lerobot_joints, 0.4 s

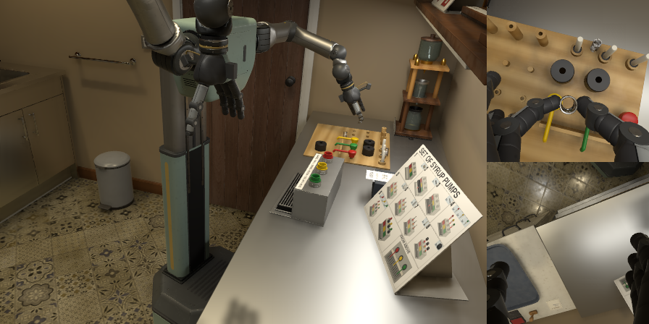R joints -10 140 6 94 -76 48 18, 449 -498 1321, 0 0 -100, 0 100 0, 126, tips 0 -75 145, 23 74 147, 0 74 147, -23 74 147. L joints 93 102 -106 115 -53 -24 -148, 436 591 1027, 44 23 -87, 46 -89 -1, 15, tips 0 18 145, 23 -77 145, 0 -15 146, -23 -79 145. Torso joints 857. Base. Camera 974 -1141 1626, -51 74 -44, 82 58 3
{"right_j1.pos": -10.3, "right_j2.pos": 139.5, "right_j3.pos": 6.1, "right_j4.pos": 93.9, "right_j5.pos": -76.1, "right_j6.pos": 47.7, "right_j7.pos": 17.6, "right_grip.pos": 100, "right_thumb_x.pos": 0.0, "right_thumb_y.pos": -75.3, "right_thumb_z.pos": 145.1, "right_index_x.pos": 23.0, "right_index_y.pos": 73.6, "right_index_z.pos": 146.7, "right_middle_x.pos": 0.0, "right_middle_y.pos": 73.6, "right_middle_z.pos": 146.7, "right_ring_x.pos": -23.0, "right_ring_y.pos": 73.6, "right_ring_z.pos": 146.7, "left_j1.pos": 92.9, "left_j2.pos": 102.3, "left_j3.pos": -106.3, "left_j4.pos": 114.6, "left_j5.pos": -52.8, "left_j6.pos": -24.2, "left_j7.pos": -148.0, "left_grip.pos": 11, "left_thumb_x.pos": 0.0, "left_thumb_y.pos": 17.6, "left_thumb_z.pos": 144.6, "left_index_x.pos": 23.0, "left_index_y.pos": -77.2, "left_index_z.pos": 144.7, "left_middle_x.pos": 0.0, "left_middle_y.pos": -14.6, "left_middle_z.pos": 145.7, "left_ring_x.pos": -23.0, "left_ring_y.pos": -79.5, "left_ring_z.pos": 144.7, "t1.pos": 857.2, "forward.pos": 0.0, "left.pos": 0.0, "turn_left.pos": 0.0}

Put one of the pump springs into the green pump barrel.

{"right_j1.pos": -10.3, "right_j2.pos": 139.5, "right_j3.pos": 6.1, "right_j4.pos": 93.9, "right_j5.pos": -76.1, "right_j6.pos": 47.7, "right_j7.pos": 17.6, "right_grip.pos": 100, "right_thumb_x.pos": 0.0, "right_thumb_y.pos": -75.3, "right_thumb_z.pos": 145.1, "right_index_x.pos": 23.0, "right_index_y.pos": 73.6, "right_index_z.pos": 146.8, "right_middle_x.pos": 0.0, "right_middle_y.pos": 73.6, "right_middle_z.pos": 146.8, "right_ring_x.pos": -23.0, "right_ring_y.pos": 73.6, "right_ring_z.pos": 146.8, "left_j1.pos": 91.2, "left_j2.pos": 97.0, "left_j3.pos": -103.4, "left_j4.pos": 126.8, "left_j5.pos": -58.0, "left_j6.pos": -28.8, "left_j7.pos": -138.8, "left_grip.pos": 0, "left_thumb_x.pos": 0.0, "left_thumb_y.pos": 10.5, "left_thumb_z.pos": 142.3, "left_index_x.pos": 23.0, "left_index_y.pos": -77.3, "left_index_z.pos": 144.6, "left_middle_x.pos": 0.0, "left_middle_y.pos": -3.9, "left_middle_z.pos": 141.5, "left_ring_x.pos": -23.0, "left_ring_y.pos": -79.2, "left_ring_z.pos": 144.9, "t1.pos": 857.3, "forward.pos": 0.0, "left.pos": 0.0, "turn_left.pos": 0.0}
